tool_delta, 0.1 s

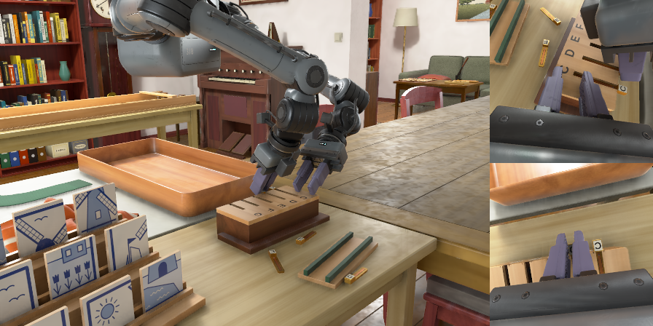R 27 330 995, -36 85 39, 74 0 67, 11. L 127 322 973, -51 54 -67, -79 0 61, 27. Base. Camera 398, -1 26 96, 100 2 0

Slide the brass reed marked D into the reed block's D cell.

R501501502500500500516 L476506508500494499500 B500500500
